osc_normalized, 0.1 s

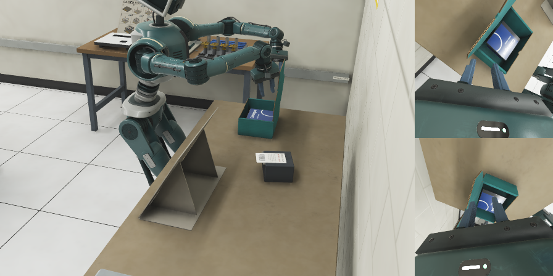R 549 -119 1044, 14 28 -95, -83 -49 -26, 36. L 547 232 1004, 13 -58 -81, -89 -43 16, 36. Base. Camera 749 -1937 1757, -22 86 -46, 97 25 1

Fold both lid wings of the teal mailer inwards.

[0.031, -0.030, 0.016, 0.043, 0.058, -0.074, 0.35, 0.033, 0.023, 0.020, -0.041, -0.043, -0.101, 0.35, 0.000, 0.000, 0.000]
